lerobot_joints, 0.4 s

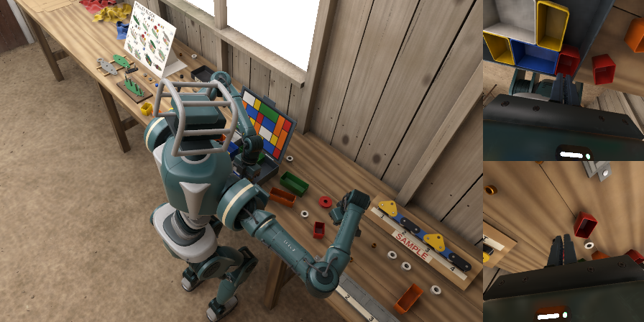R joints 123 95 -121 115 -83 86 -46, 351 -418 106, 8 18 -98, -92 40 0, 4. L joints 101 8 -104 120 -69 68 -75, 218 -25 80, -29 -1 -96, 3 -100 0, 5. Torso joints 381. Base. Camera -382 -656 1274, 44 46 -77, 73 -68 1
{"right_j1.pos": 123.4, "right_j2.pos": 95.2, "right_j3.pos": -120.6, "right_j4.pos": 114.5, "right_j5.pos": -83.4, "right_j6.pos": 85.9, "right_j7.pos": -46.3, "right_grip.pos": 4, "left_j1.pos": 101.3, "left_j2.pos": 8.4, "left_j3.pos": -104.3, "left_j4.pos": 119.5, "left_j5.pos": -69.0, "left_j6.pos": 68.3, "left_j7.pos": -74.5, "left_grip.pos": 4, "t1.pos": 380.9, "forward.pos": 0.0, "left.pos": 0.0, "turn_left.pos": 0.0}

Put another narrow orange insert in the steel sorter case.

{"right_j1.pos": 120.8, "right_j2.pos": 103.3, "right_j3.pos": -113.8, "right_j4.pos": 99.4, "right_j5.pos": -87.3, "right_j6.pos": 86.9, "right_j7.pos": -40.1, "right_grip.pos": 6, "left_j1.pos": 101.3, "left_j2.pos": 8.5, "left_j3.pos": -104.3, "left_j4.pos": 119.6, "left_j5.pos": -69.1, "left_j6.pos": 68.3, "left_j7.pos": -74.5, "left_grip.pos": 7, "t1.pos": 380.9, "forward.pos": 0.0, "left.pos": 0.1, "turn_left.pos": 0.0}
